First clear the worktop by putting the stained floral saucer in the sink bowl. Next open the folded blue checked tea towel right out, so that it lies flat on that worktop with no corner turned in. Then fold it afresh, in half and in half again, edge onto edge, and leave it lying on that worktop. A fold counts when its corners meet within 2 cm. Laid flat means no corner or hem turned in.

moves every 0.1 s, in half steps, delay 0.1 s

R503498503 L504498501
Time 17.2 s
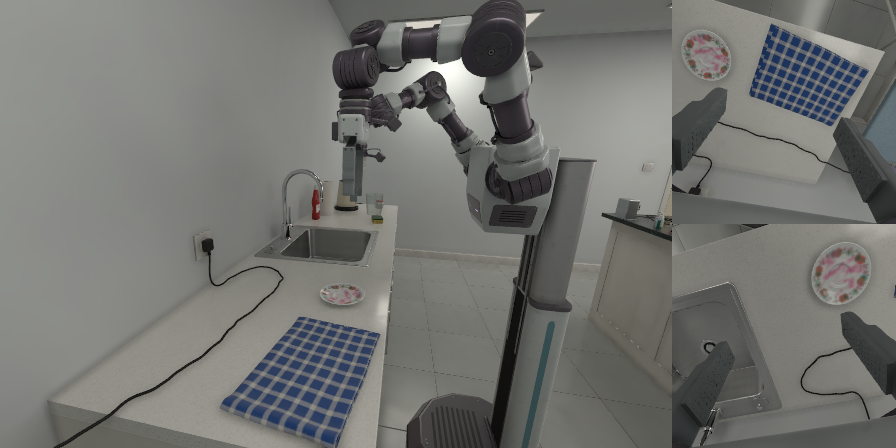C515 R517544495500600500478500402104e579454523 L508524404500600500478500402104e569453393

R503502503 L504502501
R504514501e494520497 L503514503e493518505
R504530501e496538496 L503530503e493534505
R504546501e494550497 L503544503e494548503
R501554501e491554498 L503554503e494552497
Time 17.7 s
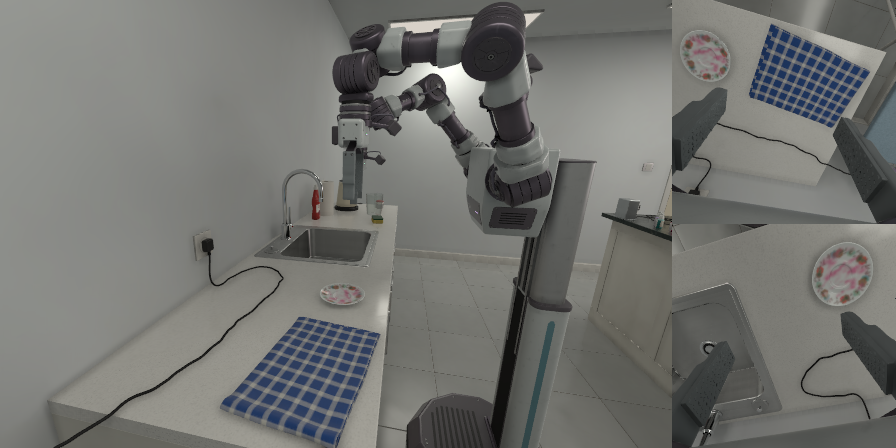C515 R517547495500600500478500402104e579457523 L508527404500600500478500402104e569456393

R503552503e493552499 L504552501e494550497
R503544503e494550497 L504544501e494548503
R504542501e497550497 L504542501e495546506
R504544501e496550496 L504544504e493548505
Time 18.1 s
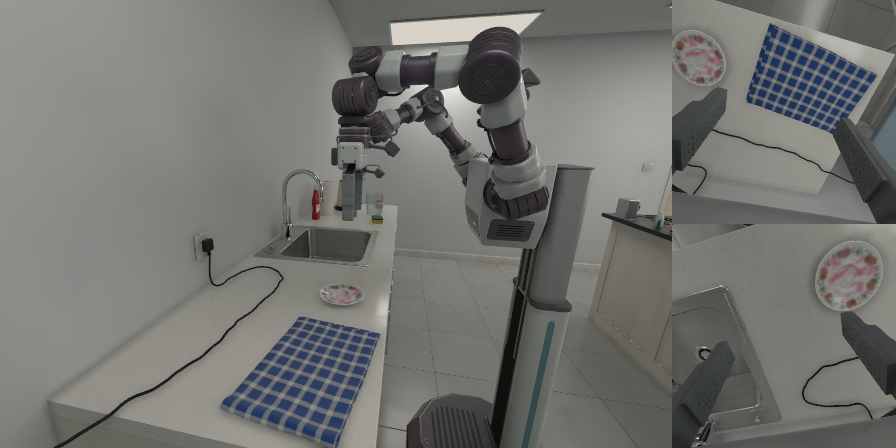C515 R517558495500600500478500402104e579466523 L508537404500600500478500402104e569466392

R503542503e496550496 L503542503e493548505
R503542503e494550497 L503542503e493548505
R501542501e496550499 L503542503e495546506
R503540500e497548497 L504540501e496544507
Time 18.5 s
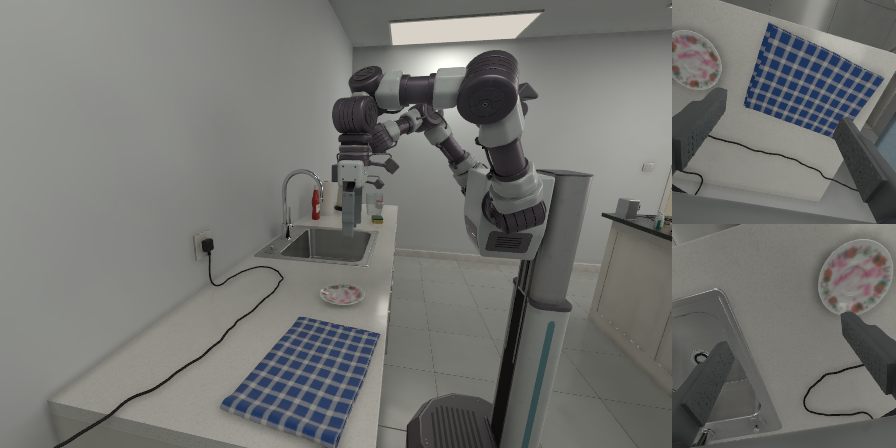C515 R517566495500600500478500402104e579475523 L508546404500600500478500402104e569475392

R503530503e501544496 L504528501e496540513
Le495524512
hold
hold
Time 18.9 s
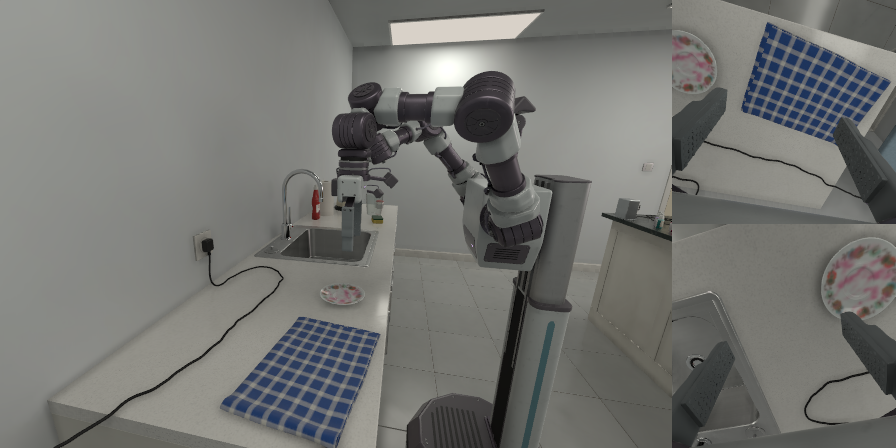C515 R517573495500600500478500402104e579483523 L508553404500600500478500402104e569482393

hold
R503502500 L501502501
hold
R503502500499508501460
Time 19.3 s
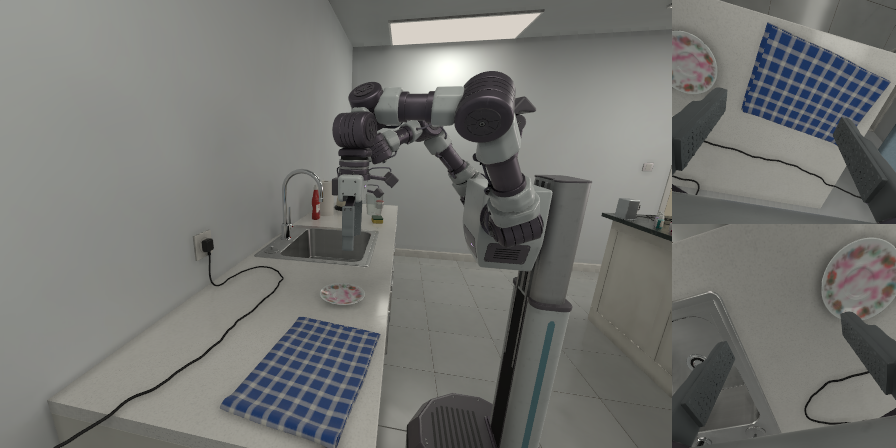C515 R517573495500600500478500402104e579483523 L508552404500600500478500402104e569482393

R504504501494522500460
R506510500492542500460 L506498503
R504516498487562499460
R504520498486574501460
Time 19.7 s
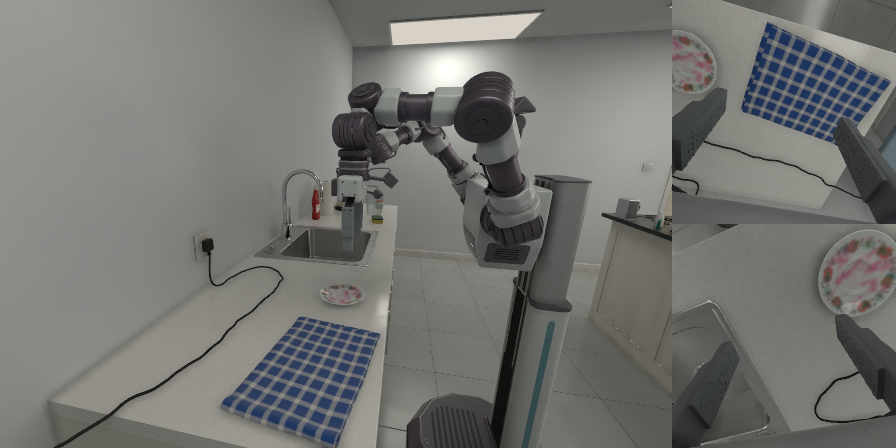C515 R517574495500600497464497407089e578483526 L508553404500600500478500402104e569482393

R503520497484580499460
R504518496484582499460
R504518496483584501468
R503520497482582499500
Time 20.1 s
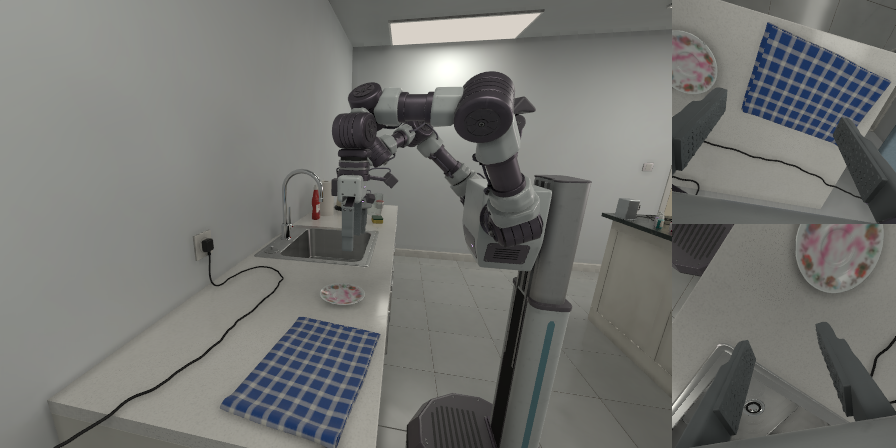C515 R517578494497599488422490439053e575487537 L508553404500600500478500402104e569482393

R503522497480582495500
R503522494477580490500
R502524491474580487500
R502524489473578486500
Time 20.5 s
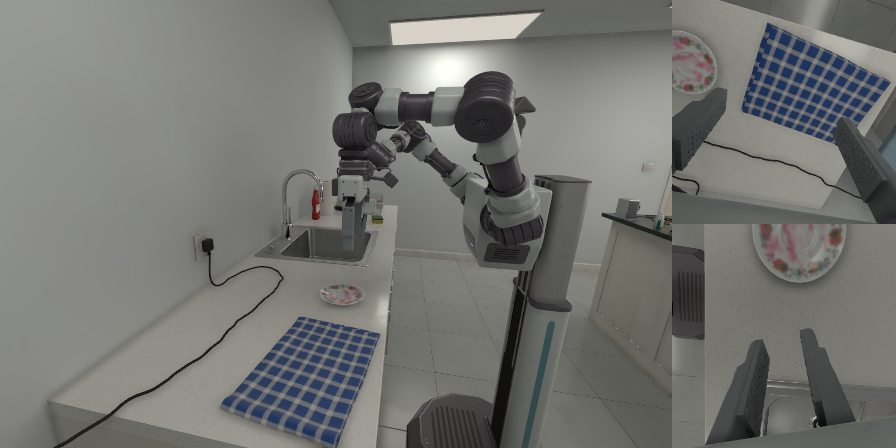C515 R517582493490597479401488492030e572492549 L508552404500600500478500402104e569482393

R502524489471578484500
R501522487468576484500
R501524490468576484500e488550551
R501524490470578483500e491548546
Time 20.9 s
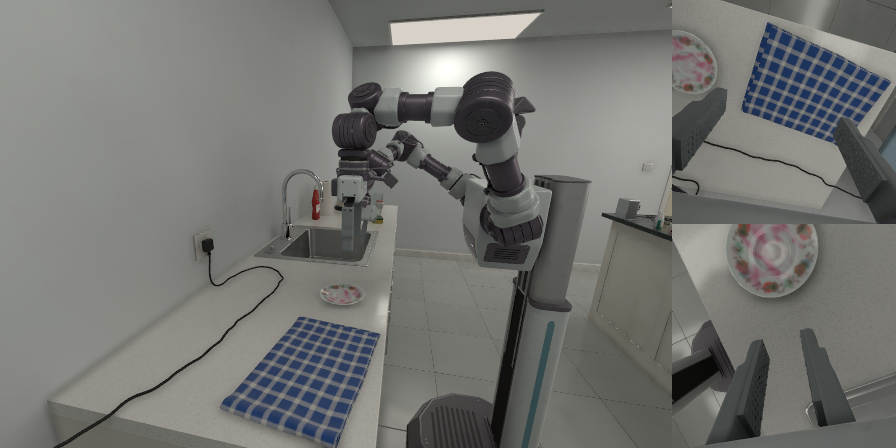C515 R517587490486593466410502544030e568502560 L508553404500600500478500402104e569482393

R500524489468576482500e490550540
R499524486467574480500
R501528484464572475500
R502532483462568470500
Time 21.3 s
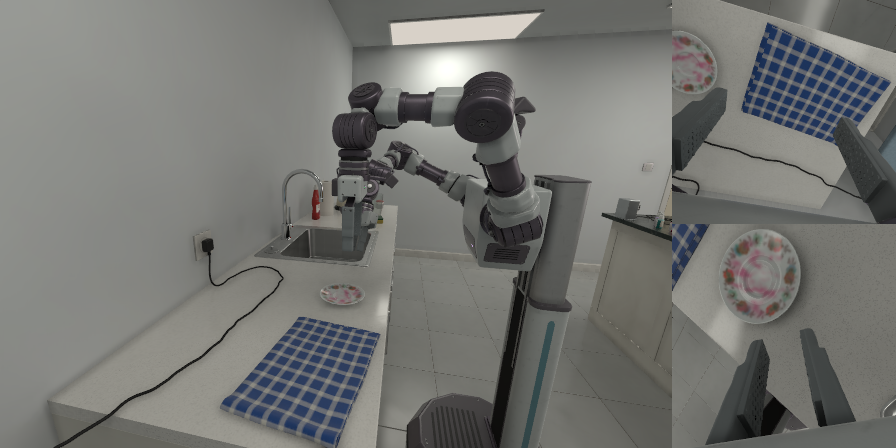C515 R516592488478588458441522577030e567511569 L508553404500600500478500402104e569482393

R502534480459566468500
R501534479458566469500
R501534479458564469500e494572527
R501536479459560471500
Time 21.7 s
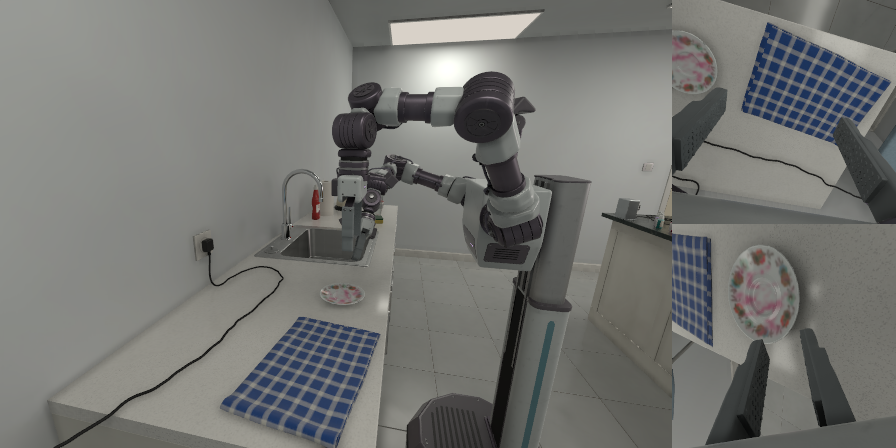C515 R516598484473581447488551585030e564525575 L508553404500600500478500402104e569482393

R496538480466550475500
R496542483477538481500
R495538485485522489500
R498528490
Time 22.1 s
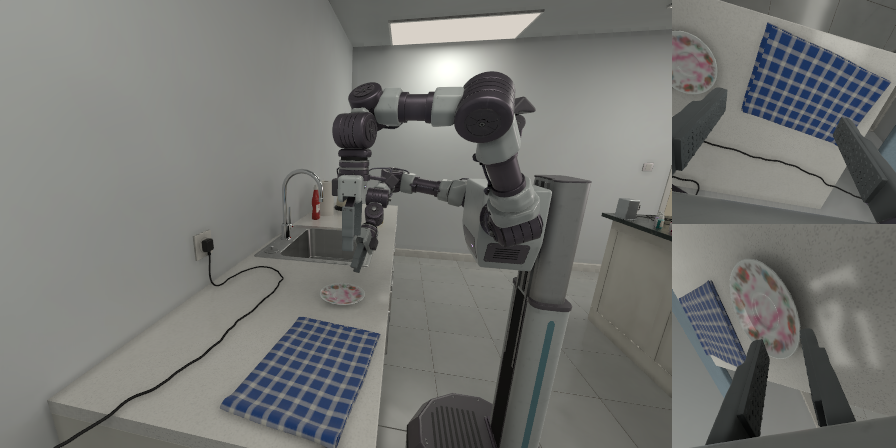C515 R515606480466572440530569566030e563538578 L508553404500600500478500402104e569482393

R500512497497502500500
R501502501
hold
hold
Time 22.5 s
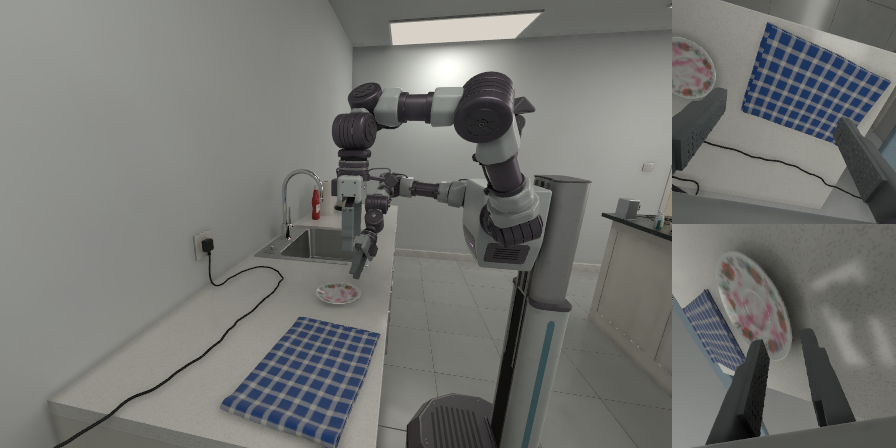C515 R515611478464571439536571561030e562542578 L508553404500600500478500402104e569482393

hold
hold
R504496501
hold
